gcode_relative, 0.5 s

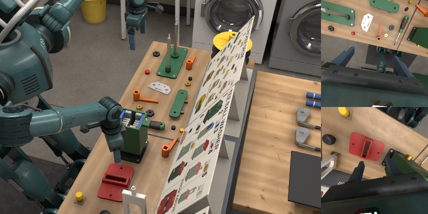R 444 -122 129, 0 2 -100, -60 80 1, 60. L 381 313 299, 0 0 -100, 0 -100 0, 110. Base. Camera 823 -865 1137, -20 69 -69, 96 29 1

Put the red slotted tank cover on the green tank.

T1 G91 G1 X4.5 Y-28.9 Z-61.1 A-0.5 B0.7 C-29.1 S60.4
